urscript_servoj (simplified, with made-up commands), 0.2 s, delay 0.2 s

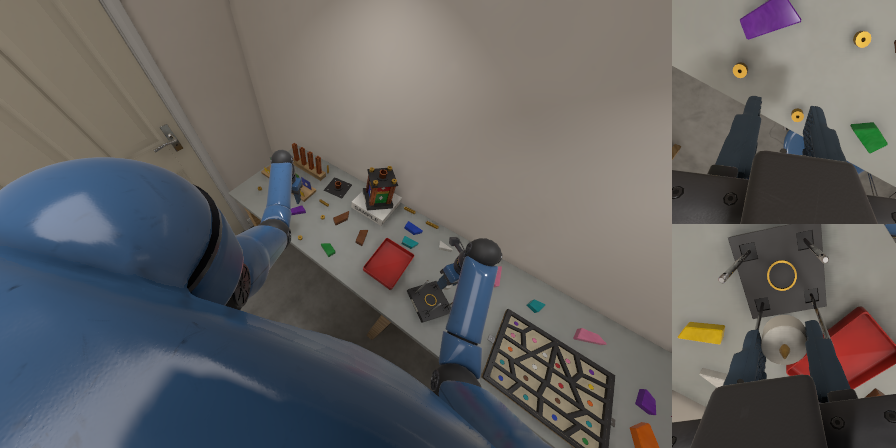R joints -8 13 97 0 -111 141, 507 -156 204, 0 0 -100, -73 69 0, 36. L joints 34 34 61 1 -93 -20, 550 528 185, 5 1 -100, 24 -97 0, 38. Torso joints 831. Base. Camera 91 36 945, 48 28 -83, 51 -86 0
right: servoj([-0.1382, 0.2348, 1.6938, 0.0006, -1.9295, 2.4641])
right: rq_move(157)
left: servoj([0.5931, 0.5950, 1.0683, 0.0181, -1.6158, -0.3443])
left: rq_move(151)
set_torso([0.831])
set_base([0.000, 0.000, 0.0000])

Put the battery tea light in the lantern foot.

right: servoj([-0.1266, 0.2132, 1.6899, 0.0013, -1.9038, 2.4526])
right: rq_move(162)
left: servoj([0.5928, 0.5934, 1.0723, 0.0181, -1.6178, -0.3440])
set_base([0.000, 0.000, 0.0004])
